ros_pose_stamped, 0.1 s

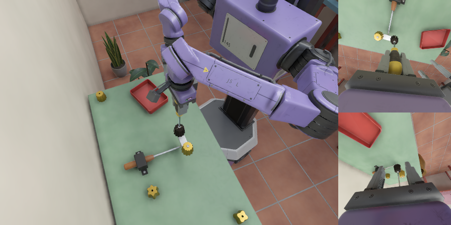R 408 -44 207, 22 36 -91, -85 52 0, 56. L 495 96 262, 0 -1 -100, -18 -98 1, 28. Base. Camera 713 376 823, -27 -43 -86, -81 58 -3
right_pose: {position: {x: 0.4077, y: -0.0438, z: 0.2065}, orientation: {x: -0.479, y: 0.851, z: 0.105, w: 0.187}}
right_gripper: {position: 0.0561}
left_pose: {position: {x: 0.4945, y: 0.0958, z: 0.2619}, orientation: {x: 0.996, y: -0.090, z: 0.001, w: 0.007}}
left_gripper: {position: 0.0283}
base: {forward: 0.0000, left: 0.0000, turn_left: 0.000}

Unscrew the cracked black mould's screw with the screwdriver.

right_pose: {position: {x: 0.4084, y: -0.0441, z: 0.2063}, orientation: {x: -0.479, y: 0.851, z: 0.105, w: 0.187}}
left_pose: {position: {x: 0.4947, y: 0.0957, z: 0.2598}, orientation: {x: 0.982, y: 0.188, z: -0.001, w: 0.004}}
left_gripper: {position: 0.0000}
